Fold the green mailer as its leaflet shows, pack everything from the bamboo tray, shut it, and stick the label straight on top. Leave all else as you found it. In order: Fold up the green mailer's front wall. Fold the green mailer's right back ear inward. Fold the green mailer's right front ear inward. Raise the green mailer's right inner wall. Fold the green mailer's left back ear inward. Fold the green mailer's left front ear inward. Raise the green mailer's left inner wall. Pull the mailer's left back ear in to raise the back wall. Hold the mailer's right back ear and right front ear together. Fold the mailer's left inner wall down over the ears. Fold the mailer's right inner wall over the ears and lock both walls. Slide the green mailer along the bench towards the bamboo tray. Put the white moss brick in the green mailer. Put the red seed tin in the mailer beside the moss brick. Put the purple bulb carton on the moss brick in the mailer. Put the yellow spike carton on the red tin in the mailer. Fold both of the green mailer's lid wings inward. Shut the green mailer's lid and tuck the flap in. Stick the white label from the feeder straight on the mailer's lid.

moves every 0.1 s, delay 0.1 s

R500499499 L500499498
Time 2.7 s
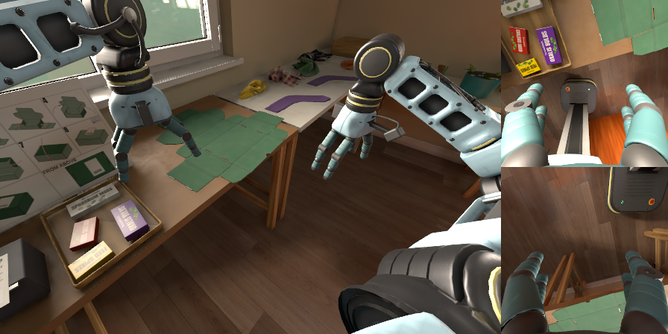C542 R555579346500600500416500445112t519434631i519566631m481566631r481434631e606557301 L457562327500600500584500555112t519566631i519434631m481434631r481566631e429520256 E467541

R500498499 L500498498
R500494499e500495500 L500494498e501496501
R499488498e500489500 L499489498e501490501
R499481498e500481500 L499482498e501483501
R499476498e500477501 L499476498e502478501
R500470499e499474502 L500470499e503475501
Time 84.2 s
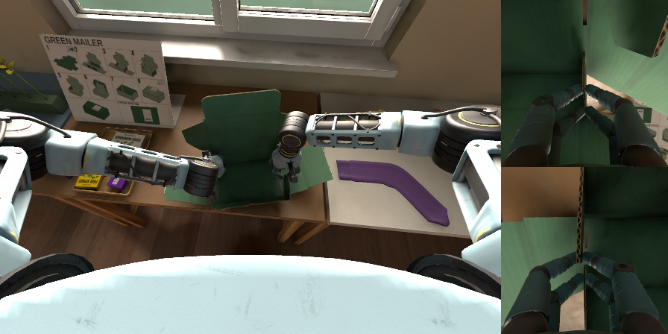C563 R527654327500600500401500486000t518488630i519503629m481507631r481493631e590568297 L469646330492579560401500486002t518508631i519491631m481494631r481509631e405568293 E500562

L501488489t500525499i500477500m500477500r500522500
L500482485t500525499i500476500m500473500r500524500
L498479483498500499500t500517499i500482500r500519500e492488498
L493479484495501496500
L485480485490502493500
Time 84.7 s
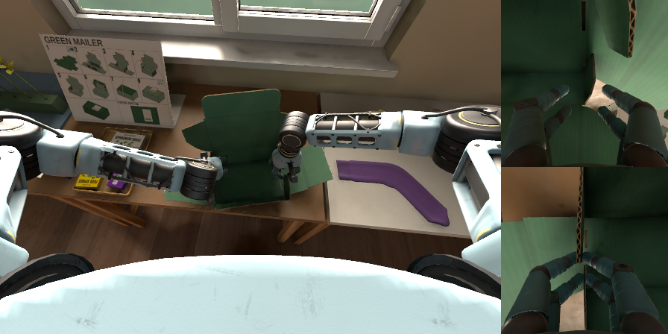C563 R527654327500600500401500487000t518488630i519503629m481507631r481493631e590568297 L469641326492580559401501486052t518535631i519467631m481468631r481532631e402565292 E500562

L477481485486503490500
L470481484483503488500
L464482484482503486500
L460484485481503485500
L455488488481503485500
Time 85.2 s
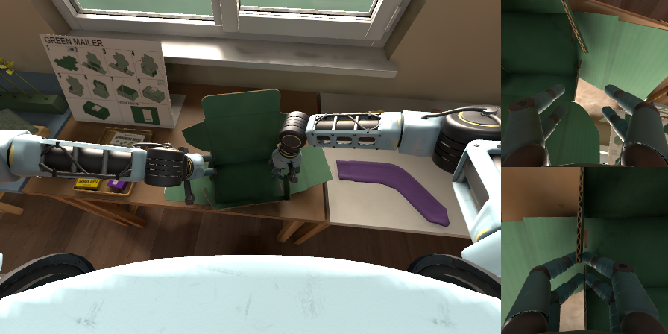C563 R527654327500600500401500486000t519488630i519503629m481507631r481493631e590568297 L459634319507591542401513489055t518536631i519465631m481464631r481535631e384556275 E500562

L449492490481503484500
L443500495483503484500
L438509500485503485500
L436518505489502487500
L437527510492502490500
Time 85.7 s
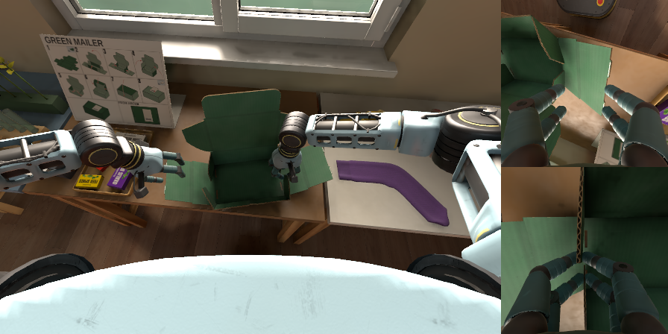C563 R527654327500600500401500486000t519488630i519503629m481507631r481493631e590568297 L437634316528594518406530488055t518536631i519465631m481464631r481535631e375553252 E500562

L448526511495501493500
L468518507
hold
L496502500
L500499499
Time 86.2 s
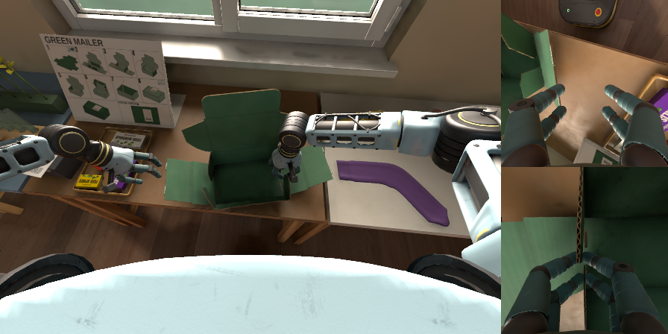C563 R527654327500600500401500487000t519488630i519503629m481507631r481493631e591568297 L422641319536592512408538487055t518536631i519465631m481464631r481535631e375553251 E500562

hold
hold
L500508500501500497500
L501517500501500494500
L503521500501500492500
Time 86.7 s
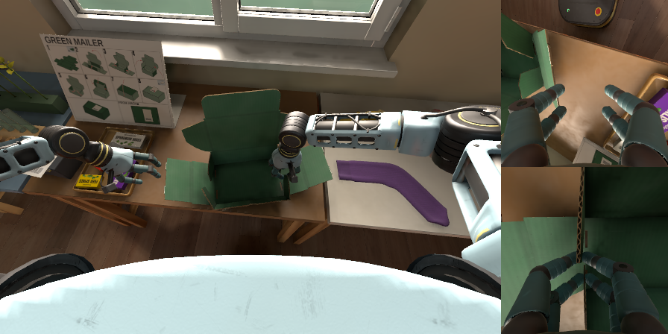C563 R527654327500600500401500486000t519488630i519503629m481507631r481493631e590568297 L421643319538591512409540487055t518536631i519465631m481464631r481535631e375554252 E500562

L507520501502500491500
L513514501502500491500
L517507501502500491500
L521497501501500493500
L523488502501500495500e501497506
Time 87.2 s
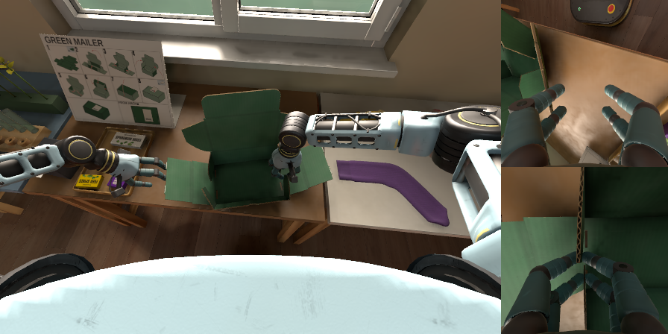C563 R527654327500600500401500487000t519488630i519503629m481507631r481493631e591568297 L426649320549586514415551488055t518536631i519465631m481465631r481535631e376556255 E500562

L526480503
L529476503
L532475503
L535476503
L538479504
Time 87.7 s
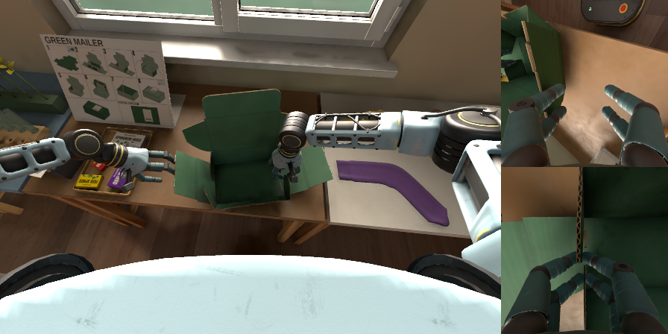C563 R527654327500600500401500487000t519488630i519503629m481507631r481493631e590568297 L438640322551585514416553488055t518536631i519465631m481465631r481535631e376554257 E500562

L539482504
L540485504500500502500
L541487504500500503500e512495530
R500504501 L543490505499500505500
R500508502 L541493504499500505500
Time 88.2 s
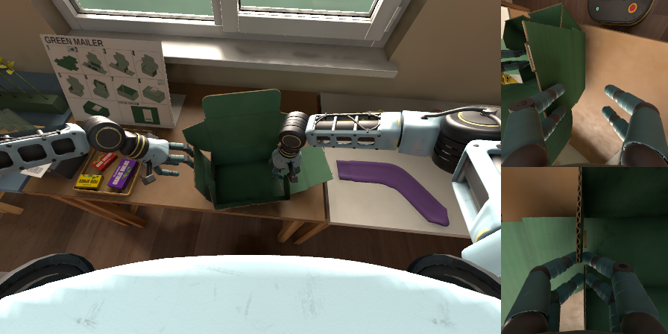C563 R527655327500600500401500486000t519488630i519503629m481507630r481493631e590568297 L454634324549586514414550488055t518536631i519465631m481465631r481535631e380553267 E500562

R500511504 L530496503500500504500
R500514505 L517499501
R500516506i500492497 L506500501500500501500i500498500
R500517506
R500517505
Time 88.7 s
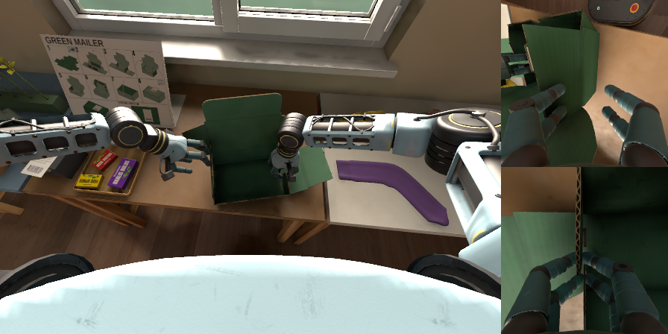C562 R527659330500600500401500486000t518488630i519503629m481507630r481493630e588570298 L461634325545588513413547488054t518536631i519465631m481465631r481535631e383552274 E500562

R501516505 Li500497501
hold
R501508502
hold
Li500497500
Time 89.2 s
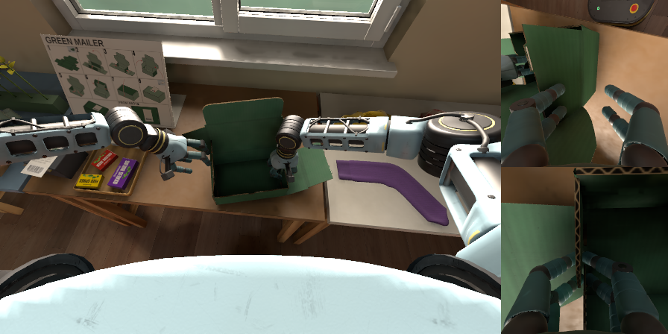C562 R526661331500600500401500486000t518489630i519503629m481507630r481493630e587572298 L461634325545588513413547488055t518536631i519465631m481465631r481535631e383552274 E500562

hold
hold
Ri500491495r500513494
hold
L502500500
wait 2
Li500497500
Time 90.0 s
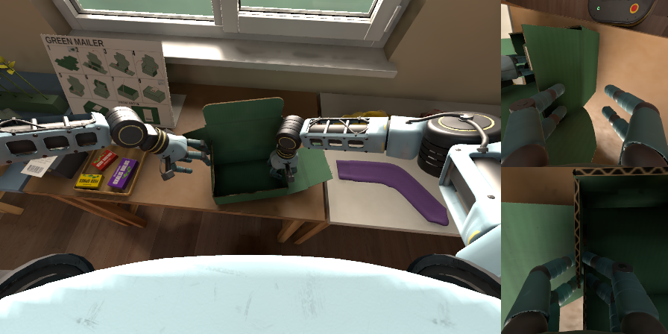C562 R526661331500600500401500486000t518488630i519503629m481507630r481493630e587572298 L461634325546588513413547488055t518536631i519465631m481465631r481535631e383552274 E500562

hold
hold
L512503502504498504500
L523506503508496507500
L530510503511494510500
L530513502513493512500
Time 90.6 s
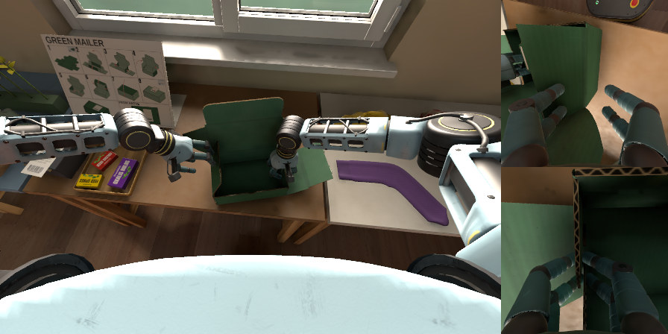C562 R527661331500600500401500487000t518488630i519503629m481507630r481493630e587572299 L466635326540590520410542488055t518536631i519465631m481465631r481535631e387552279 E500562

L527517501515493513500i500497500
L523520500517493513500
L517525499517494513500
L512529498517494512500
L506530498517495513500e528529517
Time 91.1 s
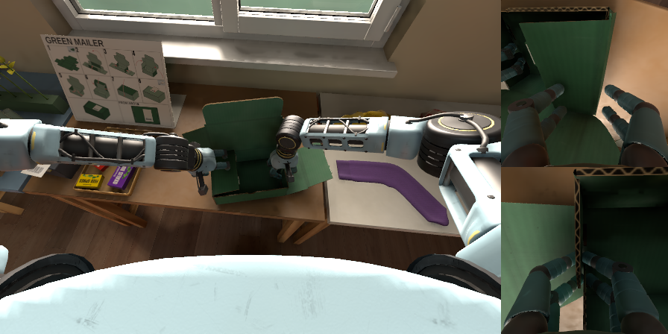C562 R526661331500600500401500486000t518488630i519503629m481507630r481493630e586572298 L473645327519588544405527487057t518536631i519462631m481465631r481535631e396560289 E500562

L502529497515496514500
L500521498511497511500
L500512498i500501500
Li500502500
Li500503500
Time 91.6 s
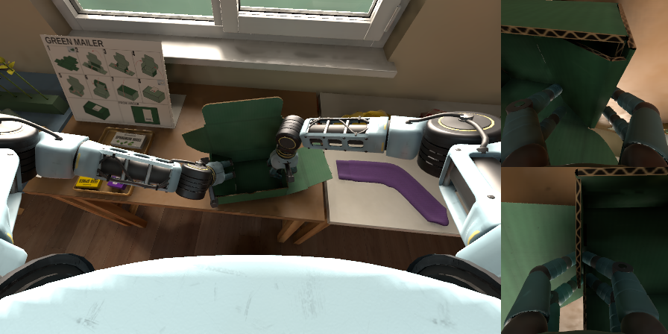C562 R526661331500600500401500486000t518488630i519503629m481507630r481493630e586572298 L473651326508584554403518486058t518536631i519461631m481465631r481535631e403568292 E500562

hold
L500501500i500504500
Lt500497500i500501500m500504500r500496500
L500502500503500502500t500495500m500505500r500495500
L500503499507499505500
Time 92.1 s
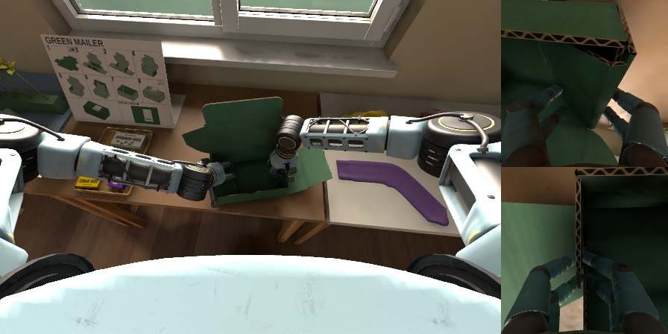C562 R526661331500600500401500486000t518488630i519503629m481507630r481493630e586572298 L473652326507583555402517486056t518533631i519462631m481467631r481533631e403568293 E500562

L500504498510499507500t500495500m500505500r500495500
L500504498511499508500t500495500m500505500r500495500
Ri500491495r500512495 L499505498508499507500m500505500r500495500
L498507499505500505500t500501500m500505500r500495500
L497508499502500504500m500505500r500495500
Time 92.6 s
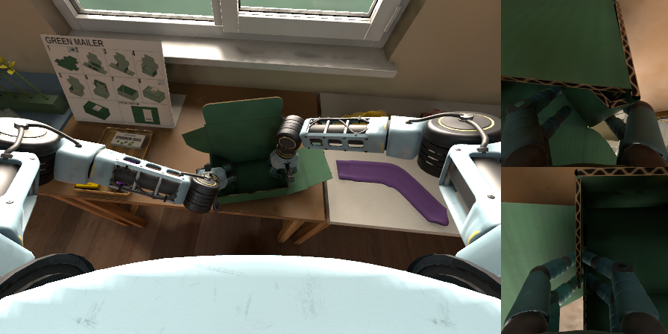C562 R526661331500600500401500486000t518488630i519503629m481507630r481493630e586572298 L473653326500577564401510487051t518528631i519461631m481473631r481527631e408572294 E500562

L497508500501500504500m500505500r500495500
L497508500500500504500m500505500r500495500
L498508500m500505500r500495500
L497506500499500503500t500497500i500506500m500505499r500495499
L497505499499500503500t500483496i500528495m500524490r500476490
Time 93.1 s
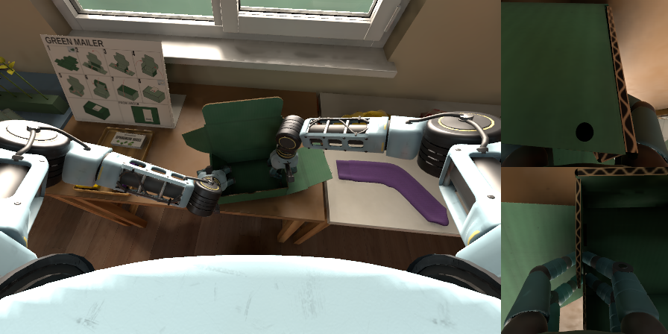C562 R526661331500600500401500486000t518488630i519503629m481507630r481493630e586572298 L472656326496576565401506487052t518530631i519463631m481478631r481522631e409574294 E500562

L496503499499500504500t500471489i500545484m500539477r500461477
L497502499t500469485i500547476m500544469r500457469
L498500500500500503500t500481490i500531482m500533475r500463473
L498500499500500503500t500481491i500525485m500537472r500460471
Li500524485
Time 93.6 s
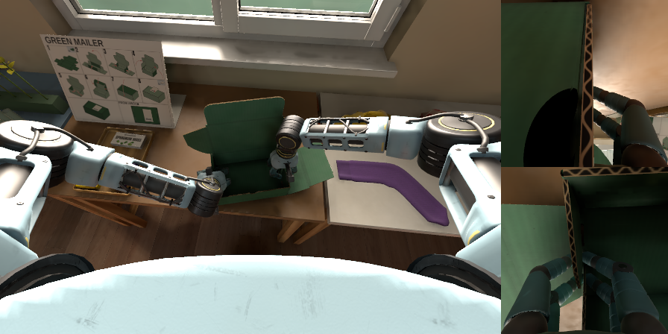C562 R526661331500600500401500486000t518488630i519503629m481506630r481493630e586572298 L470657325492576564401501487003t518510625i519491625m481492627r481510627e410574294 E500562

Li500525485
Li500526483m500538470
L499500500m500539469r500461469
Li500527482m500539468
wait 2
L499500499499495500500t501484492i500524485m500536473r500463472
L499500499499491500500t501490496i500517491m500530481r500469480
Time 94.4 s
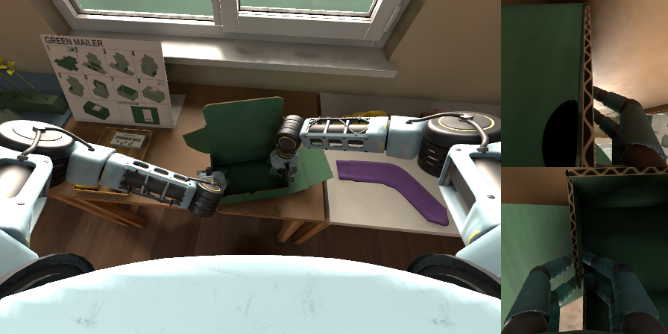C562 R526661331500600500401500486000t518488630i519503629m481506630r481493630e586572298 L470657325492576564401501487003t518509626i519490626m481491628r481510629e410574294 E500562

L499502499499491500500t500494498i500509496m500524487r500476486
L498504499t500497499i500504499m500520490r500480490
L498507499t500498500i500500501m500518492r500483492e505502502
L498510499t500499500i500498501m500516493r500485493
L498512500i500497501m500514493r500487494
